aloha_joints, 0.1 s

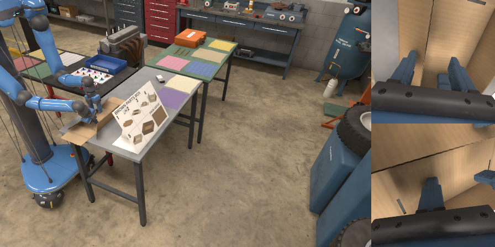R joints -23 22 68 27 -80 18, 528 83 16, 0 48 -88, -5 88 48, 0. L joints -10 5 103 -1 -103 -79, 481 152 57, 11 0 -99, 99 3 11, 60. Torso joints 755. Base. Camera 1580 -881 1093, -29 72 -62, 91 42 6
[-0.168, 0.094, 1.804, -0.022, -1.790, -1.378, 0.64, -0.402, 0.389, 1.184, 0.468, -1.388, 0.312, 0.00, 0.755, 0.000, 0.000, 0.000]

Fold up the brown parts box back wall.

[-0.175, 0.065, 1.865, -0.023, -1.817, -1.371, 0.64, -0.404, 0.393, 1.159, 0.465, -1.374, 0.307, 0.00, 0.755, 0.000, 0.000, 0.000]
